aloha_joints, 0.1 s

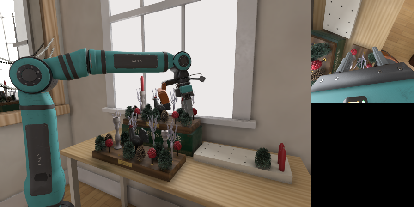R joints 36 -5 95 -3 79 -164, 533 -351 293, 13 -15 -98, -78 -63 -1, 61. Camera -162 -694 445, 78 60 -15, 61 -79 -2
[0.621, -0.084, 1.650, -0.049, 1.379, -2.863, 0.56]

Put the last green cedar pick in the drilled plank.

[0.666, 0.031, 1.549, -0.040, 1.401, -2.884, 0.56]
